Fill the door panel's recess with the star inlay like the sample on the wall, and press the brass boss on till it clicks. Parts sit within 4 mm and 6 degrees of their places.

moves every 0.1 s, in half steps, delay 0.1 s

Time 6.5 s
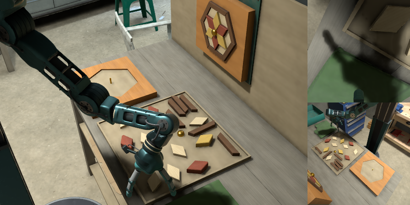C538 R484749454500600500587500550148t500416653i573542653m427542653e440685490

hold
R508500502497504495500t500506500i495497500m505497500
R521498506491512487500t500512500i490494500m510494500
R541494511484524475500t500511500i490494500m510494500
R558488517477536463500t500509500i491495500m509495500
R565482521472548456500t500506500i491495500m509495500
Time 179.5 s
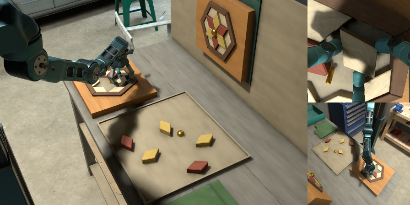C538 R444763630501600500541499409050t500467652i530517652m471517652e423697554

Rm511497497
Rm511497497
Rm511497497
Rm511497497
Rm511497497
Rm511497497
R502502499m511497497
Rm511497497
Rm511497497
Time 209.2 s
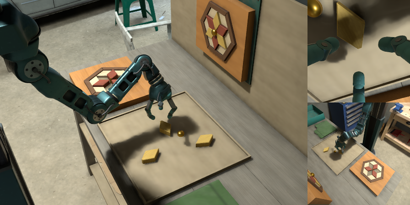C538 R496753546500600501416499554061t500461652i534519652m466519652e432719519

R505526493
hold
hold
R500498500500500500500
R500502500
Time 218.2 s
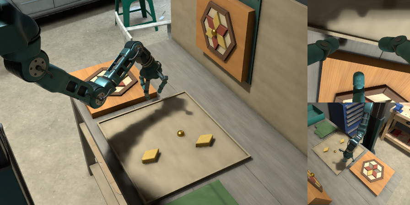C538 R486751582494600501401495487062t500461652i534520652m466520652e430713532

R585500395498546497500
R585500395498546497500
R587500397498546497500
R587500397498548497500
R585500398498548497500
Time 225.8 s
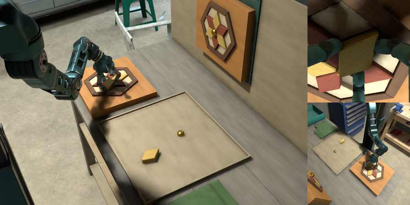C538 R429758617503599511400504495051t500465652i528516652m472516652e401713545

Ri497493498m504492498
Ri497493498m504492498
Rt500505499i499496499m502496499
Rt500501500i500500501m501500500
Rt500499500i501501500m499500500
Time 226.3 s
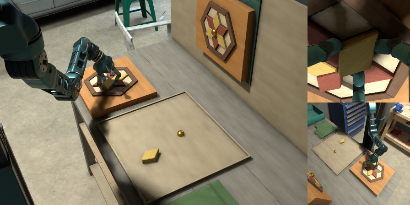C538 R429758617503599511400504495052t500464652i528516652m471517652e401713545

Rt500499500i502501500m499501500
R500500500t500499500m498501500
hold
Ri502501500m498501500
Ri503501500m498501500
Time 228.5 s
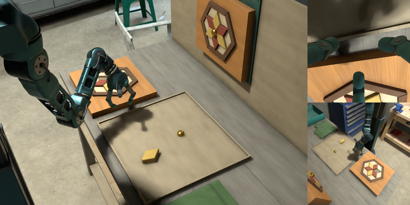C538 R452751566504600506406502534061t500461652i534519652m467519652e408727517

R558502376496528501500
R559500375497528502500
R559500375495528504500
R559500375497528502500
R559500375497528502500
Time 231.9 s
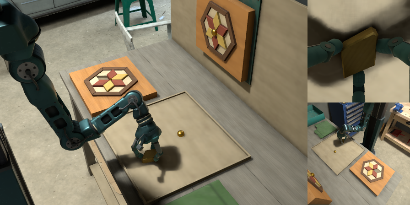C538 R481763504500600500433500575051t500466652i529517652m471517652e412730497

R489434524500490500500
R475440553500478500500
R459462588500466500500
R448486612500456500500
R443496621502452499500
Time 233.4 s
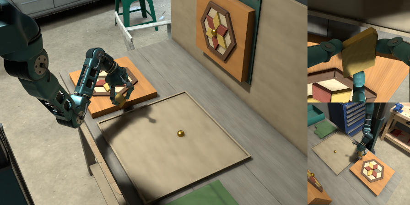C538 R444751584499600502403500474051t500466652i529517652m471517652e407725524

R443500628503450500500i492494497m508494497
R443502628503450500500i492493497m508494497
R443500628504450502500i492493497m508494497
R443500626504450502500i492493497m508494497
R445500622504452502500i492493497m508494497
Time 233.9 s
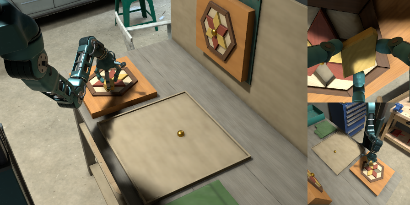C538 R429751617497600502424499435051t500466652i529517652m471517652e404715543

R449500613504456502500i492493497m508494497
R459502593504466502500i492493497m508494497
R474506564503476500500i492493497m508493497
R487508533503486500500i492493497m508493497
R497504512i492493497m508493497
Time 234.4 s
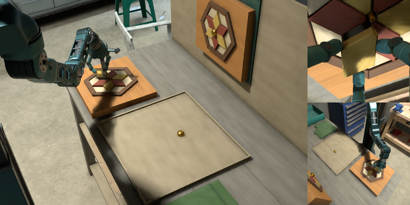C538 R419752637496600502445500417051t500466652i529517652m471517651e403702556

Ri492493497m508493497
Ri492493497m508493498
Ri492493497m508493498
Ri492493497m508493497
Ri492493497m508493497
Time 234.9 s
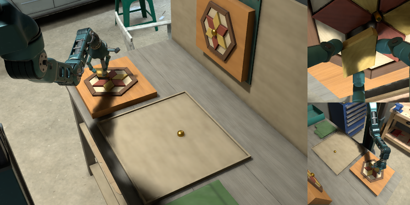C538 R419753637496600503445500417051t500466652i529517652m471517652e403702556

R500508500i492493497m508493497
R500516500500500497500i492492497m507493497
R499520498i492492497m507493497
R499518498i492492497m507493497
R503514498i492492497m507493497
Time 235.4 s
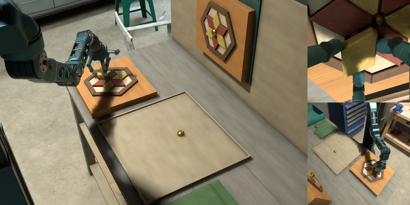C538 R419756637497600503445501417051t500466652i529517652m471517652e402703556

R506508495499500498500i492492497m507493497
R508502497498500494500i492492497m507493497
R503500498494500489500i492492497m507493497
R497502502489500483500i493492497m507493497
R494506505485500481500i493492497m507493497
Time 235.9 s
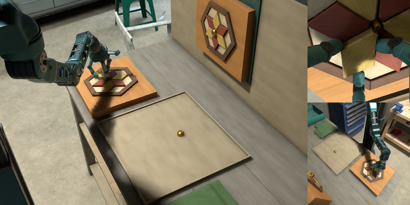C538 R420758637504600499445501417051t500466652i529517652m471517652e401701557

R494502505490500487500i493492497m507493497
R498500501i493492497m507493498
Ri493492497m507493498
R502498499502500499500i493492497m507493498
Ri493492497m507493497
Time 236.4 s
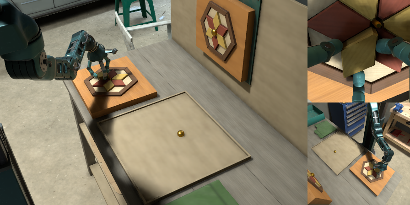C538 R420758637510599495445501417051t500466652i529517652m471517652e399698560

Ri493492497m507493497
Rt500507498i495494498m505494498
Rt500502500i498498500m502498500
R502500499t500499500i501500500m499500500
Rt500499500m499501500
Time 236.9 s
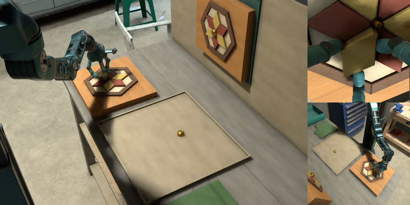C538 R420758637510599495445501417053t500465653i530517652m471517652e399698560

Rt500499500i502501500m498501500
Rt500498500i502501500m498501500
hold
Rm498501500
Rt500499500
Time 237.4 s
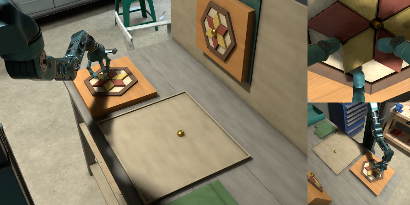C538 R420758637510599495445501417059t500462653i532519652m467519652e399699560

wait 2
R499482498t500506499i496498500m505497500
R500466497t500512499i491495500m510494500
R507466492500504500500t500503499i497498499m503498499
R516478482498510501500t500509497i488493496m511493496
R536488462500522500500t500502501i498499501m503499501
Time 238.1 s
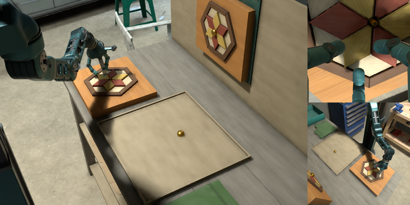C538 R421752636510599495443502418045t500469652i527515651m474515652e400700559

R557494440501536502500m502499501
R577500417501548502500t500501502i501500502m499500502
R588500405501556502500t500507497i490494496m510494496
R594500399503560500500t500501500i498499500m501500500
R595500398503560500500
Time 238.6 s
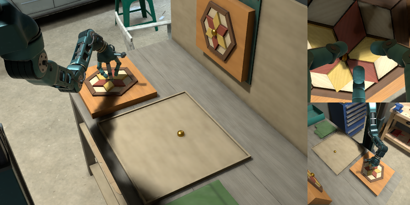C538 R438751618506600494417502445028t500477651i519511651m481511651e407710547

R595500398503560500500
R596500399501560502500
R596500399501560502500
R595500398502560499500
R595500398502560499500
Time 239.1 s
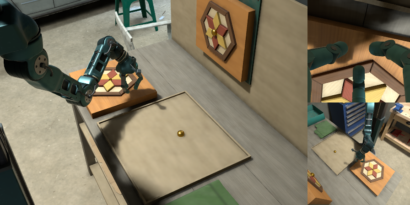C538 R462751591502600495400502495035t500474653i522513652m478513652e417716536

R595500398502560499500
R595500398503560500500
R594500399502560499500
R594500399502560499500
R595498400502560499500
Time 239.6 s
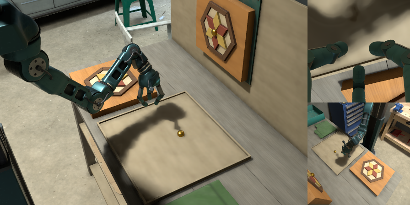C538 R486751565500600497412501547035t500474653i522513652m478513652e430715528

R595498398502560499500
R592502400502558499500
R581512411503552498500
R567522430503542498500
R541534455500526497500
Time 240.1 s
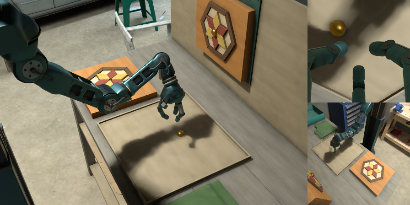C538 R509753540499600500446500584035t500474653i522513652m478513652e446708521

R518540481499512498500
R503528498
R500510500
hold
R500500500500500500500
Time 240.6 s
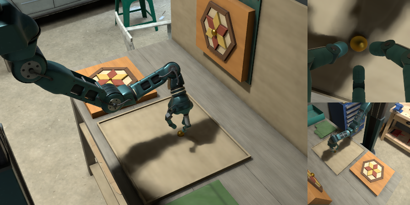C538 R513759536500600500453500588035t500474653i522513652m478513652e447708520

hold
hold
R500518500500502500500
R500536500
R499544498
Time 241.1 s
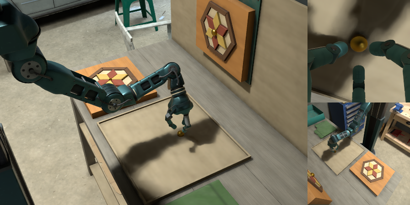C538 R513762536500600500454500589035t500474653i522513652m478513652e447707520

R500540500
R500526500
hold
hold
Rt500503500i498499500m502499500
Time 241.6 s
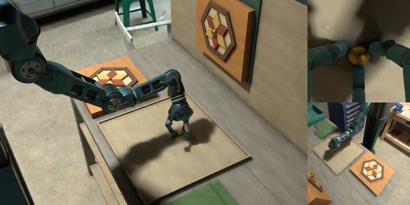C538 R513768536500600500454500589035t500474652i522513652m478513652e447707520

Rt500505500i496498500m504498500
hold
Rt500505500i496498500m504498500
Rt500501500i499500500m501500500
Rt500504498i495497498m504498498
Rt500507497i491495496m508495496
Rt500508497i490494496m509495496
R500500500i491495496
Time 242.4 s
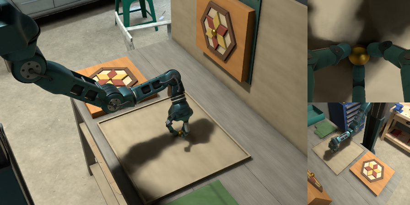C538 R513768536500600500454500589026t500479652i519511652m482510652e447707520

R500482500t500507497
R498460501
R490434513500494500500
R475422527500484500500
R452436555500470500500
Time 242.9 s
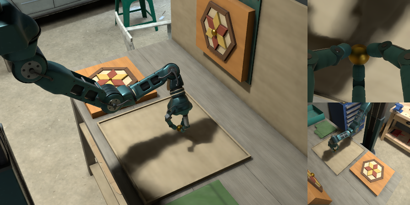C538 R511756539500600500450500586025t500479652i518511652m482510652e445708521

R429462578500456500500
R413484596498448501500
R409494602498444501500
R411500603501442502500
R412500602501442502500
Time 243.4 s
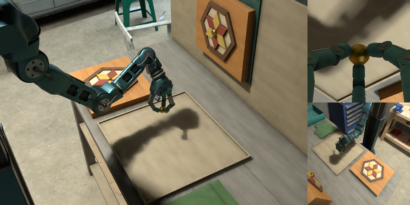C538 R490751562500600500417500556025t500479652i518511652m482510652e431715528

R409500602501444502500
R409500602500444500500
R409502602500444500500
R411500603501444502500
R411500603501444502500
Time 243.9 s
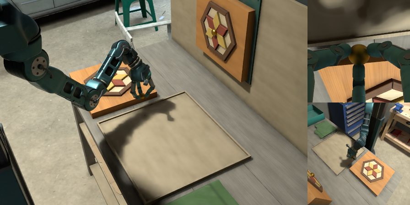C538 R467751588500600499400500509025t500479652i518511652m482510652e419715536

R412498602503444500500
R411498600503444500500
R409498602501444502500
R409500602501444502500
R412500599501444502500
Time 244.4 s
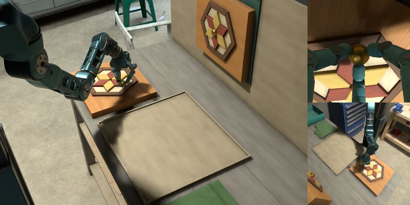C538 R444751615500600499409500459025t500479652i518511652m482510652e410710547

R424500585503452500500
R439502571503460500500
R463512544503476500500
R483520521500488500500
R495518504
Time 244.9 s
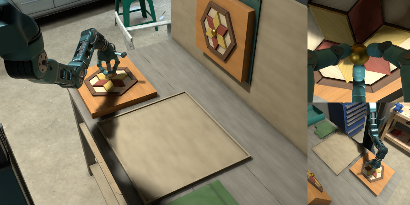C538 R430754630500600499425500434025t500479652i518511652m482510652e405704554

hold
hold
hold
R500502500
R501504502
R501508502
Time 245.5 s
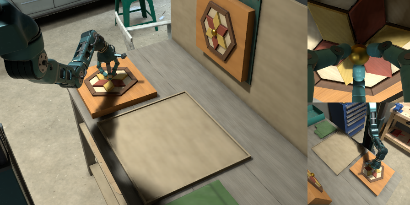C538 R430755630500600500425500434025t500479652i518511652m482510652e405704554

R502508499
R500510497
R500508500
R500506500
R500502500
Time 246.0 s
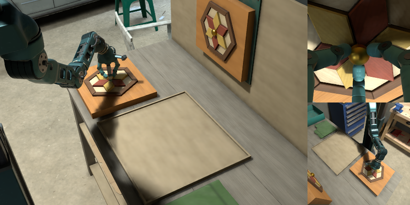C538 R430757630500600499425500434025t500479652i518511652m482510652e405704554

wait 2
R500500500t500505498i493496497m506497498
Rt500502499i498498499m502499499
Rt500499500i501500500m499500500
Rt500499500i501501500m499501500
Rt500498500i502501500m498501500
Rt500498500i502501500m498501500
Rt500498500
Rt500498500
Rm499501500
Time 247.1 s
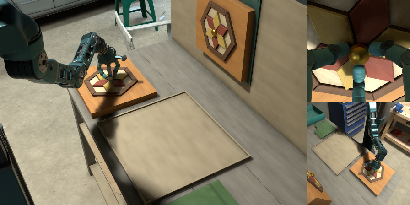C538 R430758630500600500425500434033t500475652i522512652m479512652e405704554

R500492500
R500484500m499501500
R501478502i501500500
R501478502
R503482500
R503488500
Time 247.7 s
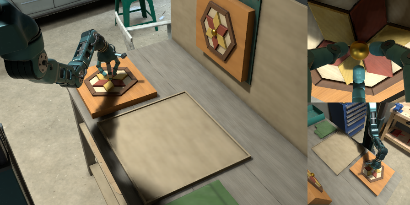C538 R430753631500600500425500434035t500475652i522513652m478513652e405703555

R503494500
hold
R500500500
hold
Rt500503500i498499500m502499500
Rt500505500i496497500m504498500
